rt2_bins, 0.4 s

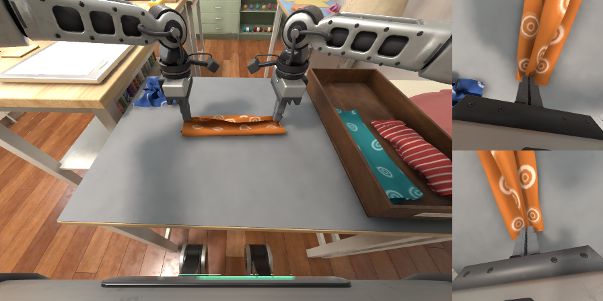R 480 -147 39, -5 0 -100, 100 2 -5, 2. L 480 115 40, -4 1 -100, -100 -1 4, 2. Base. Head 0 53. Camera 114 0 351, 61 0 -80, 0 -100 0

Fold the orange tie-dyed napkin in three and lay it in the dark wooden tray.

0 132 128 117 128 130 128 243 131 128 116 128 131 130 243 128 128 128 128 128
